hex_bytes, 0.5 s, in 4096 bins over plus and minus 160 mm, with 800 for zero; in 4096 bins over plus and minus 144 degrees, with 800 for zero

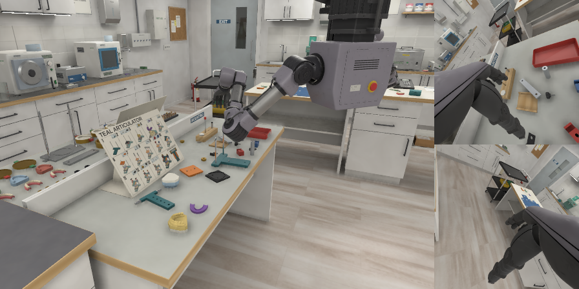R 889 231 1940, 0 100 0, -36 0 93, 96, tips 15 -12 123, 26 105 124, 5 106 125, -16 106 122, -40 102 103. L 42 407 1548, 0 100 0, 19 0 -98, 96, tips 15 12 123, 26 -105 124, 5 -106 125, -16 -106 122, -40 -102 103. Base. Camera 650, 0 37 93, 100 0 0

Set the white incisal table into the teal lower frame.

80080080080080080000080080080080080080080080080080080080080080080080080080080080080040780080080080080D800800B205BF844B476008A3B0C702800800800
